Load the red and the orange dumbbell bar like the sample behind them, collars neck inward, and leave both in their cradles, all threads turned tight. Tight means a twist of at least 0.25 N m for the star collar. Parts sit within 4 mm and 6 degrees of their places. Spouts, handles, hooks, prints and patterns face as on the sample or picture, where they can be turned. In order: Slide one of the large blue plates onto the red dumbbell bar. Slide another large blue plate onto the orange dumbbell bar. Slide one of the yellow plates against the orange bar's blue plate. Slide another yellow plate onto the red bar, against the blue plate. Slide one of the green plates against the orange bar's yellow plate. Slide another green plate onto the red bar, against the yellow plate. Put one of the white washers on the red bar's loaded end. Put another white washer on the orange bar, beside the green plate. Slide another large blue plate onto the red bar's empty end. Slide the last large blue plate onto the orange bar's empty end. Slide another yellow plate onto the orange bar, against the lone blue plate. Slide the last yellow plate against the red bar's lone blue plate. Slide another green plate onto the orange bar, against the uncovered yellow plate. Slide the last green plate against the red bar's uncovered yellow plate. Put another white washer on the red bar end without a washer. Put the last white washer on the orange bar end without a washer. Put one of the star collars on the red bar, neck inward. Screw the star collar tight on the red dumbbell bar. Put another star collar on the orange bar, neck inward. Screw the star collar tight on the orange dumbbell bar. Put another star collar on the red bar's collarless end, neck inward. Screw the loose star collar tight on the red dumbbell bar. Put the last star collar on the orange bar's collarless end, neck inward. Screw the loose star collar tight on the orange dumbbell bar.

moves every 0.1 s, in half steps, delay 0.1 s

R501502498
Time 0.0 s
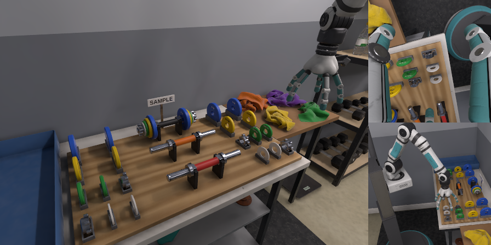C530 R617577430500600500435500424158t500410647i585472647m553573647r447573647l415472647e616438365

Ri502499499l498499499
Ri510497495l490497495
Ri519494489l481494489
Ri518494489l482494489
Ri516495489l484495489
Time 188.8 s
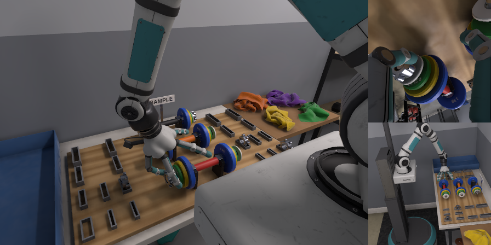C530 R494612378537591520581458542158t500456645i578475646m569595629r431594629l422474646e512469338

R545514436
R536542452
R519558479t500497502
R499556510t500498501
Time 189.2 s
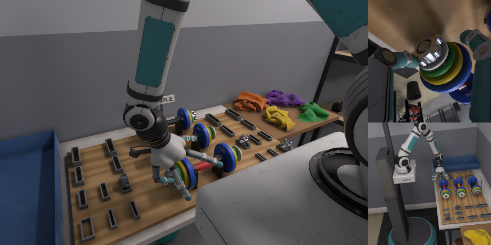C530 R500615368537591520580458542158t500461643i578475646m569595629r431594629l422474646e513466334

R485544535
R478518552
R474492557
R480466544t500503499
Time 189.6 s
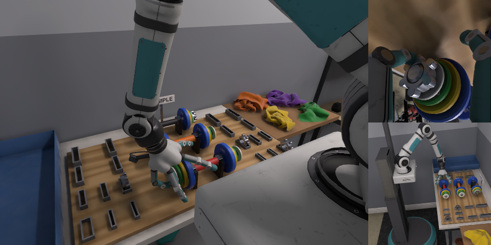C530 R497622376538591519580458543158t500455645i578475646m569595629r431594629l422474646e508474340

R494450519
R512452489
R525462466
R528480458
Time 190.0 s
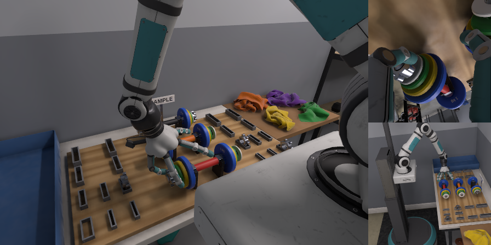C530 R495612379537591520581458542158t500457645i578475646m569595629r431594629l422474646e513469339

R530498459t500500501
R518506476
Rt500497501
hold
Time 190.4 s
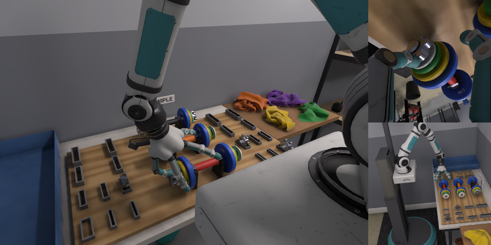C530 R499610373537591520580458542158t500462644i578475646m569595629r431594629l422474646e515465335

hold
R509510490
R512514481
R515522479
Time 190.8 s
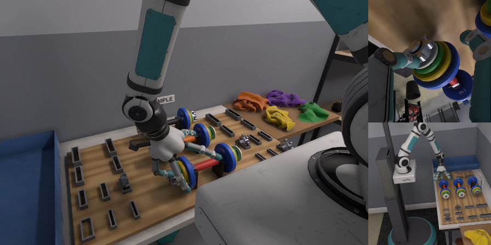C530 R500611372537591520580458542158t500462643i578475646m569595629r431594629l422474646e515465335

R514528483
R509530490
R506530494
R503530497
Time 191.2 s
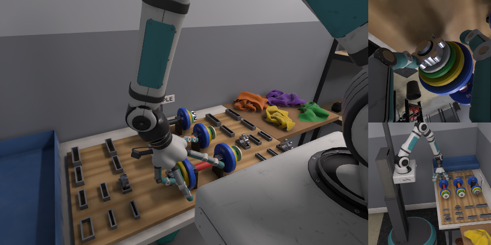C530 R501615369537591520580458543158t500463642i578475646m569595629r431594629l422474646e513467335

R504532499
R506532500
R508532500
hold
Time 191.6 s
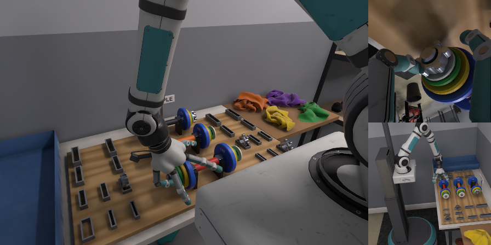C530 R500618368535592519581460543158t500471637i578475646m569595629r431594629l422474646e511469336

hold
hold
R514510502
R514498502
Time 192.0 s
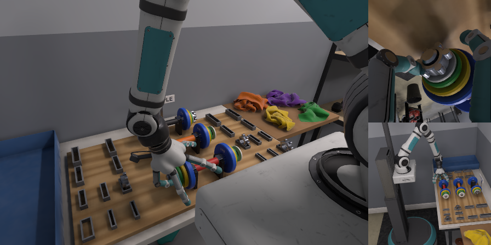C530 R500618368534592519581461543158t500471637i578475646m569595629r431594629l422474646e511469336

R513492500
R512490495
R510492486
R509492478
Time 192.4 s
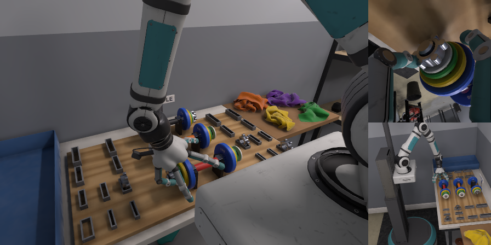C530 R502615368537591519580459543158t500460644i578475646m569595629r431594629l422474646e513467335

R499490475
R491488476500500500500
R492480487497494501500
R494470498491486501500
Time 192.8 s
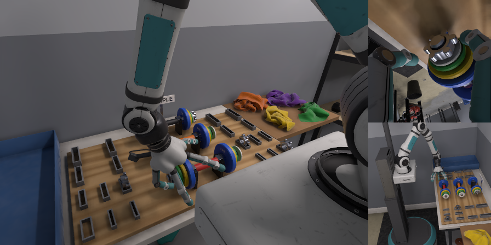C530 R500612363537591520580458543158t500458644i578475646m569595629r431594629l422474646e514465331

R483466507482466503500
R467468513474446504500
R458474514471436506500
R458484514473434506500
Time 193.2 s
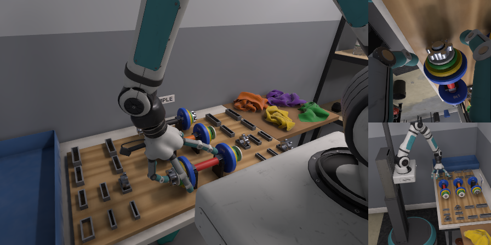C530 R494605365529594516563469571158t500458644i578475646m569595629r431594629l422474646e520460329

R460492513475434507500
R463496512476432509500
R465498512478430510500
R467498513482430511500
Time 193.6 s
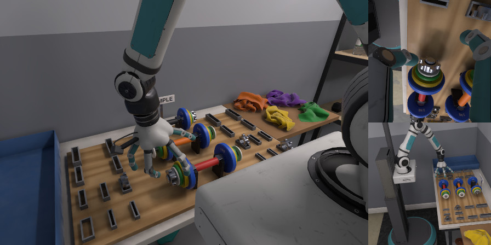C530 R485603368517598509520488597158t500458644i578475646m569595629r431594629l422474646e522459330

R469500511483432514500
R469500511485434514500
R469500511487432515500
R470502509491432516500
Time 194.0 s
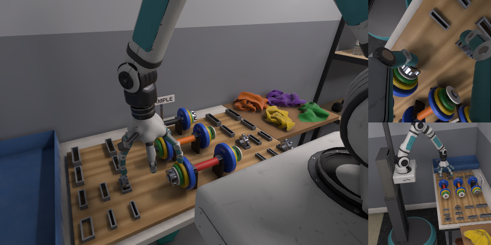C530 R477602370504600502469499595158t500458644i578475646m569595629r431594629l422474646e523459333

R470504509493434517500
R472504510495434517500
R472506510496434520500
R469506511498434520500
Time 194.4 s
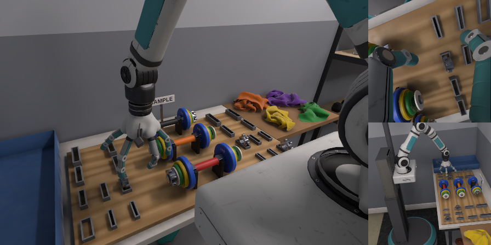C530 R469603373492600496427497568158t500458644i578475646m569595629r431594629l422474646e522461336

R470510509500436521500
R470512509502436521500
R472516510505438525500
R472520510507438525500
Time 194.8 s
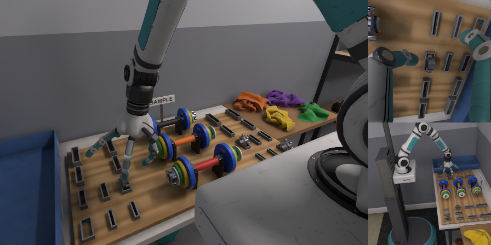C530 R462605375480597489405483526158t500458644i578475646m569595629r431594629l422474646e521464341

R474524511507440523500
R476532509509442524500
R481540507511444526500
R486542504511450524500
